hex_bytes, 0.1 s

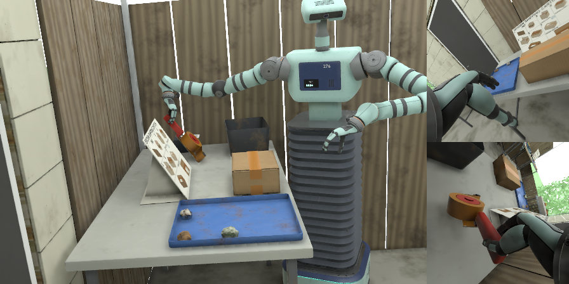R -265 455 2260, -30 95 -2, 47 13 -88, 14, tips 25 26 103, 15 57 106, 3 48 103. L 426 498 1656, -40 92 1, 79 34 50, 74, tips 13 4 105, 18 -82 105, 4 -82 105. Base. Camera 660, -2 25 97, 100 8 0

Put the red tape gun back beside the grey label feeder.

8287AF80E8217D081FFF9800800800800800800800800800800800800800800800157800800800800800800800800800800800800
